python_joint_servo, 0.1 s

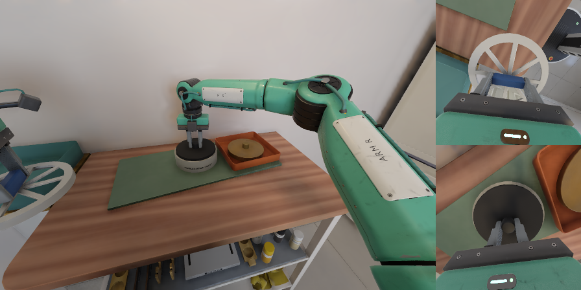R joints 113 12 -110 66 -64 86 -118, 699 -49 84, 0 0 -100, -22 -98 1, 28. L joints 150 60 -125 114 -58 96 154, 455 329 189, 0 -1 -100, -96 -29 0, 66. Torso joints 462. Base. Camera 143 -18 418, 83 -18 -52, -21 -98 0
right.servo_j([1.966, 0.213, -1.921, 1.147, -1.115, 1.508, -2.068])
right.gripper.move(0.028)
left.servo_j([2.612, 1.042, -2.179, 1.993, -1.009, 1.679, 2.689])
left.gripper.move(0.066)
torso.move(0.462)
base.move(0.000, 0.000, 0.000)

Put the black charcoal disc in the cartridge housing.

right.servo_j([1.961, 0.215, -1.923, 1.155, -1.120, 1.500, -2.064])
right.gripper.move(0.001)
left.gripper.move(0.057)
